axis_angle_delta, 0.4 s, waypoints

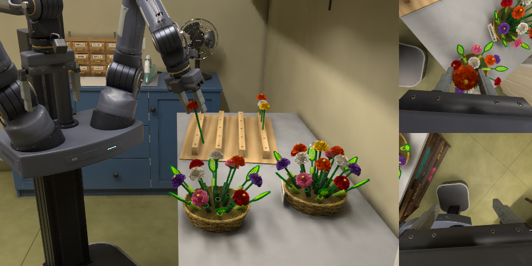R 390 -217 1204, 0 0 -100, 0 -100 0, 110. L 455 192 1110, 21 31 -93, 96 14 26, 48. Base. Camera 1312 -613 1512, -67 64 -38, 69 73 2

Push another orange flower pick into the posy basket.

right position: 0.0 -0.1 0.0
left position: 3.2 -6.1 -4.8; rotation: 0.29 -0.60 -0.74 4.5; gripper: 3.8
base: 0.0 0.0 0.0
